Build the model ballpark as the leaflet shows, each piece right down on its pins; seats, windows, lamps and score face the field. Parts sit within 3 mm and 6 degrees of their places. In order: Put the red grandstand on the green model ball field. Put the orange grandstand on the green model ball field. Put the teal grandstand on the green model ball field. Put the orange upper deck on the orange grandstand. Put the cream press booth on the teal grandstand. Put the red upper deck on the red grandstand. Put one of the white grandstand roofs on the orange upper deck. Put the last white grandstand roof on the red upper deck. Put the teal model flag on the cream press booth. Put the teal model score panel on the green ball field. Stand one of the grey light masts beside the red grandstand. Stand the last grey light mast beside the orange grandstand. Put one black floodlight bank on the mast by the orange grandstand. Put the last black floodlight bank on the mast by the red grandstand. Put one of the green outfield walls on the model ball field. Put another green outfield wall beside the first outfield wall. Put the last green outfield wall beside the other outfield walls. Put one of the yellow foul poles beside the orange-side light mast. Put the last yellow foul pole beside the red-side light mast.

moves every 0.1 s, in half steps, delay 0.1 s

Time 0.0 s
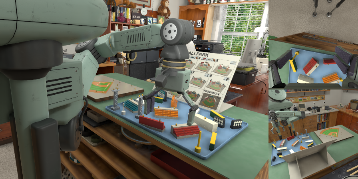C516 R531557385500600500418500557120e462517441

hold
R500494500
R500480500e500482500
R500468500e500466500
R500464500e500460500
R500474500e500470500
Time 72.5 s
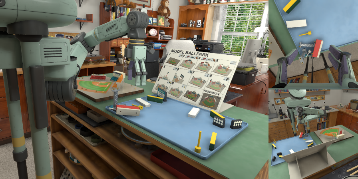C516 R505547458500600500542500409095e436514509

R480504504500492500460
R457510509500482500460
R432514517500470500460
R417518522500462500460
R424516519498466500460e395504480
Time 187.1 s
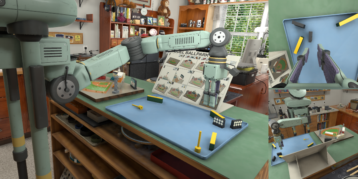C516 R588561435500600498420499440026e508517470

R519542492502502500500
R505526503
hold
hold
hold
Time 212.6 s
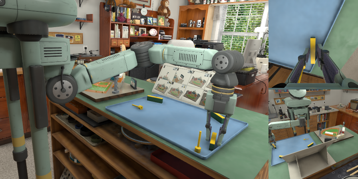C516 R572576395500600500590500456018e513519463

hold
hold
hold
R500496500
R500476500
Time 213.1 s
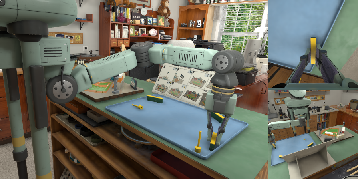C516 R572576395500600500590500456013e513519463

R498448502
R488420511500502500500
R475410524500508500500
R447434548500518500500e458474550
R422468574500528500500e442492582
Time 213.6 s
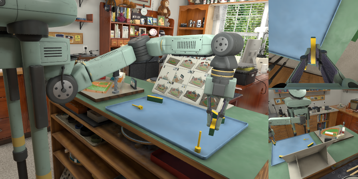C516 R569561398500600500588500453013e509512464

R409490590500532502500e429504597
R406496592500532502500e421508595
R406498586500532502500e419514587
R406500586500532502500e416520582
R407500588501532504500e410526577
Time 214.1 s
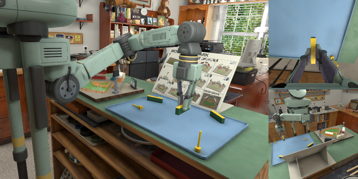C516 R547556419501600500573499431013e490512488

R405500590501534504500e405534572
R405498590500534502500e391528565
R405498590500532502500e377512554
R405498590500532502500e363496538
R407500588500534502500e359500529
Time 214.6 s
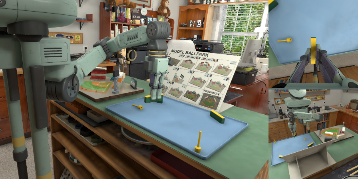C516 R523555443501600500550499413013e462518506

R407500588500534502500e354502516
R407498588500532502500e349502503
R403498591500532502500e341498486
R407498588500532502500e348498472
R405498590500534502500e348492454
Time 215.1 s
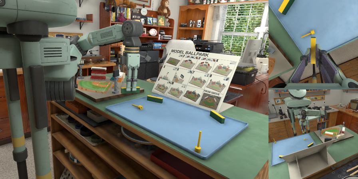C516 R496555468501600500519499402013e415519508

R405498590500532502500e358494443
R405498590502532502500e374500438
R409498588502532502500e388490428
R409498588500532502500e399488424
R407498588500532502500e417492428
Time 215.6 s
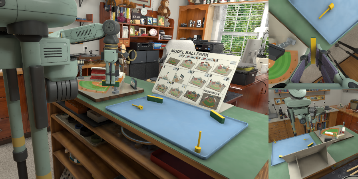C516 R472554491500600500490500400013e382517491

R403500591500534500500e427498430
R409506588502532500500e443500439
R421524577502528502500e457508454
R434544564502522502500e468528474
R463556537502514502500e477536491
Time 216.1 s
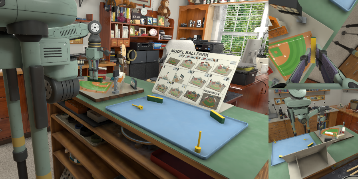C516 R450556511501600499465500406013e369518479

R487554515
R500536502
R502516500
hold
hold
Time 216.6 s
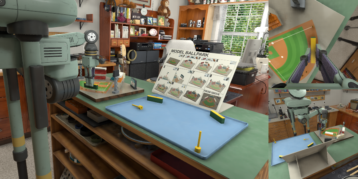C516 R445567516500600501459500409013e366525478

hold
R502502500
R502506500
R500510498
R500510498
R500510500
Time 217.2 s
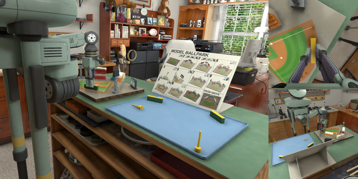C516 R446568516500600500459500409013e366525478

R500510502
R500512500
R500512500
R500508500
R500500500
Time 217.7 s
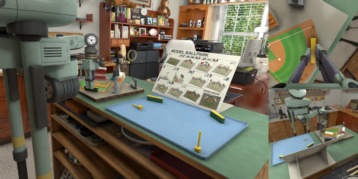C516 R446570516500600500459500409013e366527478

hold
hold
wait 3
R500500500500500500517
hold
hold
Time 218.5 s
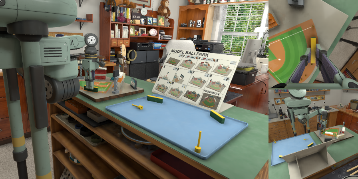C516 R446570516500600500459500409013e366527478

hold
hold
hold
R500494500
R500476500
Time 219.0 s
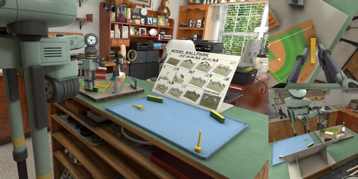C516 R446570516500600500459500409030e366527478

R504450499
R512420497
R524398497
R547394492
R575400486
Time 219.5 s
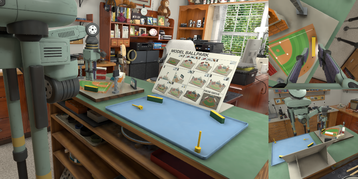C516 R449552516500600501459501409030e372515480

R600432478498502500500e580462558
R620460476e597486577
R627486474500504500500e603498578
R627494474e606488561
R631498471500504498500
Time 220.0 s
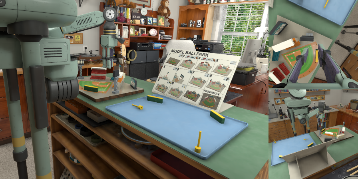C516 R474539510500600500458500409030e391509494

R627500474
R629500474500502498500
R627502474502502500500
R627512474502504498500e623508526
R622530475e617528528
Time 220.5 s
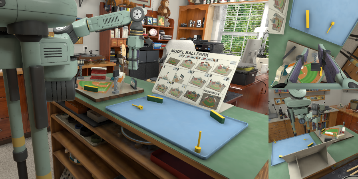C516 R511538502499600500455500411031e428503503

R604566479500502498500
R581594484
R553612490
R530614496
R512592499
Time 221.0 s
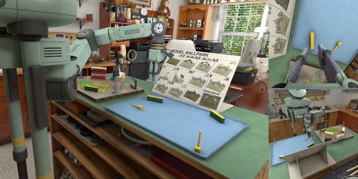C516 R532555498499600500454499411030e444511507

R504564501
R500532500
R498512500
R498504500500502500500
hold
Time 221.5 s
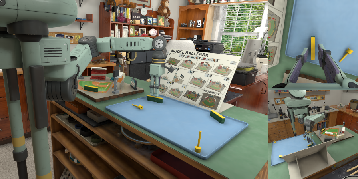C516 R534570497500600500454500411030e445518510

hold
R500502502
R498516502
R498532502500502500500
R498538502
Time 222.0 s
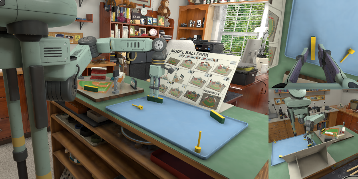C516 R533572498500600500453500412031e444518510

R500532500
R500520500
R500510500
hold
hold
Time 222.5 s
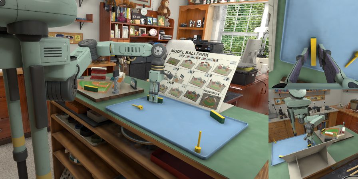C516 R533578498500600500452500412030e444522511

hold
R500500500500500500477
hold
hold
hold
hold
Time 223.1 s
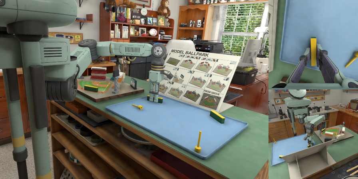C516 R533578498500600500452500412014e444522511

hold
hold
hold
R500486500
R498464500
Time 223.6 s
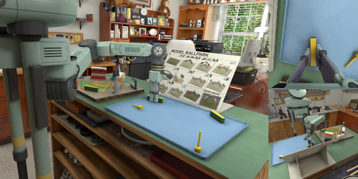C516 R533578498500600500452500412013e444522511

R496430501
R490400502
R479380507500502500500
R463372510500504500500
R440384517500506500500
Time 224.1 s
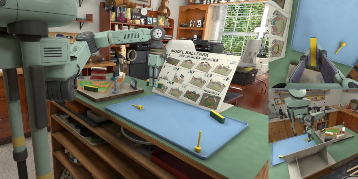C516 R530555499500600500452500413013e442513508

R417404524500508502500
R395436533500508502500
R379466537498510502500
R368486541498512502500
R367494539498512502500
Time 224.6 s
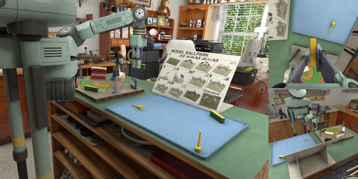C516 R505536506501600500445501417013e423507505

R367496539500512502500e384516468
R369496539500512502500e387502453
R369494539498512502500e392488438
R367494539498512502500e401500440
R367496539500512502500e410502436
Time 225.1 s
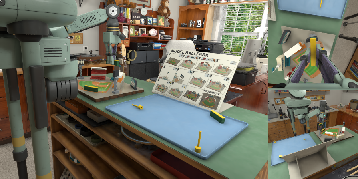C516 R471535517500600500436500423013e394510495

R368496541500512502500e420504436
R369504539500512502500e428502432
R375520538500512500500e434506433
R387552535500510502500e438512434
R410586528500506502500e446530448
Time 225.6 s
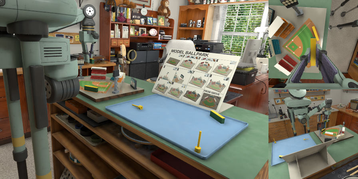C516 R438537527501600500428500430013e373511479

R439612520500504502500e455528455
R463624510500504500500e464534469
R482608504e474540483
R494580501e483538496
R498550500
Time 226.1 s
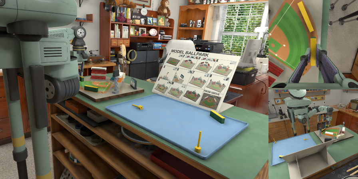C516 R426564530500600500426500433013e362520469

R500522500
R500506500
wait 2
R500502500
R500506500
R500510500
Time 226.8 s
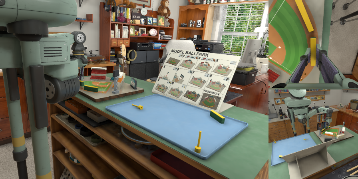C516 R425569531500600500426500433013e361523469

R500510500
R500508500
R500508500
R500508500
R500508500
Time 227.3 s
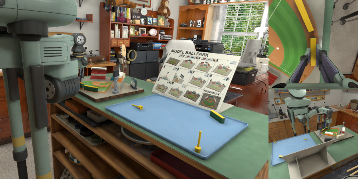C516 R425572531500600500426500433013e360524469

R500508500
R500510500
R500508500
hold
R500506500
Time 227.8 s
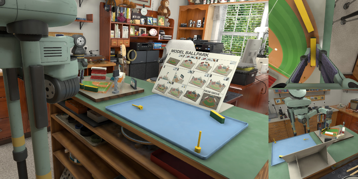C516 R425573531500600500426500433013e360525469

hold
hold
R500500500
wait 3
R500500500500500500510
R500500500500500500509
hold
hold
R500492500
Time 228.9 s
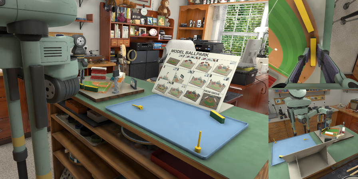C516 R425573531500600500426500433022e360525469

R500472500
R503442497
R510406492500502500500
R528394477500504500500
R561404454500506500500
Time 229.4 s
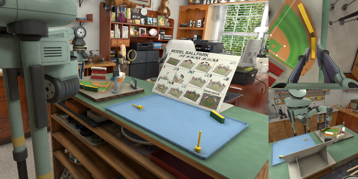C516 R427559529500600500425500434022e362520469

R590438433500508500500e529464520
R606472423498510500500e532482536
R613496420498510500500e539490547
R617508419498510500500e550494559
R618510421500512498500e560500569
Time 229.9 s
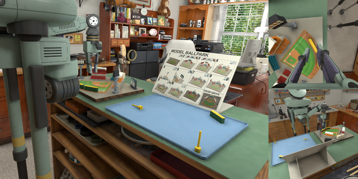C516 R451548511499600501420500440022e370511476

R620510422500512498500e576498575
R622512424498512498500e594502584
R625510427498510498500e606490573
R626510429498510498500e615476559
R626510431500512498500e630490559
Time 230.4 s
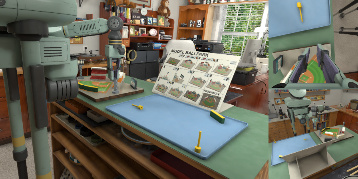C516 R483550492499600500415500448022e392509494

R627510435500512498500e639498553
R627512437500510498500e648514549
R630510439500510498500e650508530
R630510441500512498500e651506514
R633510444500512498500e653518505
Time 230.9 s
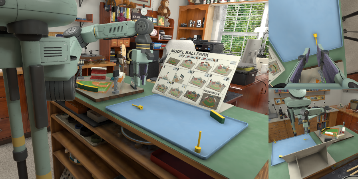C516 R516552475499600500410499457022e429508506

R632510446500510498500e646520492
R632512450500510498500
R633510452501510496500
R637510453501512496500
R638512455500512498500
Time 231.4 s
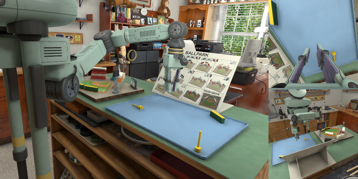C516 R550554462499600500406499466022e467510501

R637514460500510498500
R639514461502510498500
R635524464501510496500
R622544469501510496500
R602560478502508498500e575534422
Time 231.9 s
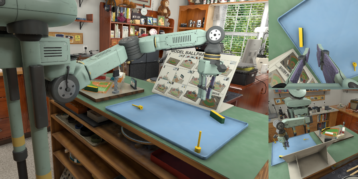C516 R585558451499600499403499475022e499515481

R563562488503506497500
R530550496
R510530500
hold
R502504500
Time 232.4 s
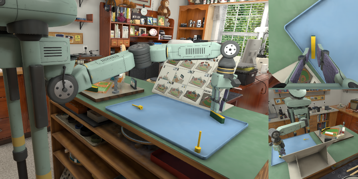C516 R596570448500600500402500479022e510522470

hold
hold
R500512500500500500508
R500524500
R500528500
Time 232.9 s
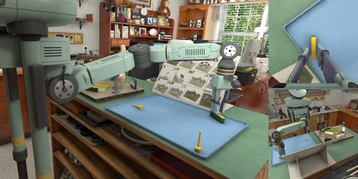C516 R596571448500600500402500479025e510522471

R500524500
R500514500
R500508500
hold
hold
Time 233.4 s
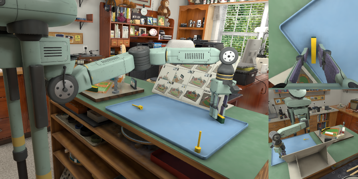C516 R596576448500600500402500479030e510524472

hold
R500498500500500500477
hold
hold
hold
hold
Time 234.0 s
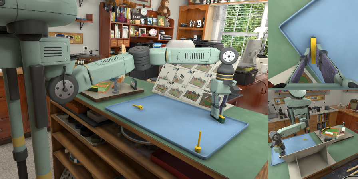C516 R596575448500600500402500479014e510524472

hold
hold
hold
R500488500
R500464500
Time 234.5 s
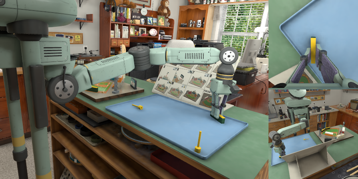C516 R596575448500600500402500479013e510524472

R498428500
R494394501
R484372510
R471368517
R449382530500498500500
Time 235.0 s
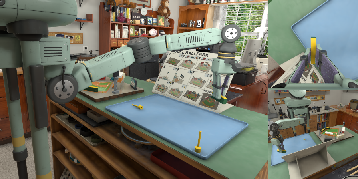C516 R594551450500600500402500479013e509515468

R422404544
R398438557
R386472566498498502500
R376494570
R374502571
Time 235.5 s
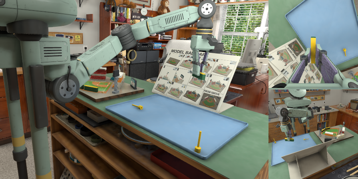C516 R571533463501600501403501477013e491503481

R374504571498498502500e374492571
R376504570
R372504571499498504500
R372502571498498502500
R372502571498498502500
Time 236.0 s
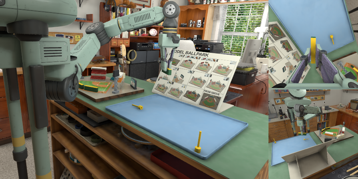C516 R538533481501600500403501476013e458502500

R372504571498496502500
R374504571
R374504571
R374502571500498502500
R374502571e380506475
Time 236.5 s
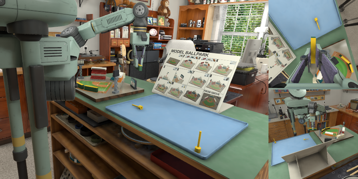C516 R502534502501600500404501474013e419510506

R376504570500498502500e384500464
R374502571e391502459
R376502570e400504454
R374502571500498502500e409502448
R378502568e423498447
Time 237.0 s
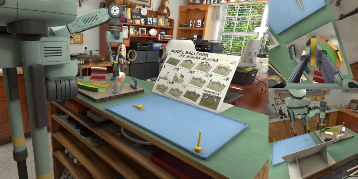C516 R474534518501600500404501473013e396510497

R374502571500496502500e429502448
R376502570e443504455
R376502570e452502457
R376506570500498500500e459504464
R376510570e466504468
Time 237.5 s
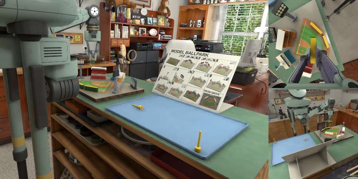C516 R438535538501600500404500470013e377511483

R387534564500498502500e471504472
R402566556e471522478
R424598543502498502500e466546487
R451618529e465558491
R475614516e472536486
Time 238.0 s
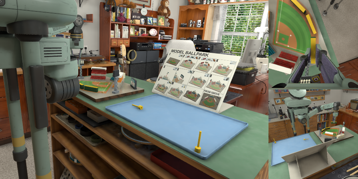C516 R416550551500600500405500469013e371516479

R491588506e485514487
R498552502
R500524500
R502508500
hold
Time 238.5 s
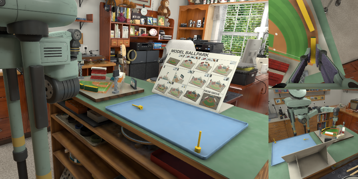C516 R413566552500600500405500469013e366522477

hold
hold
R500502500
R500506500
R500510498
R500512498
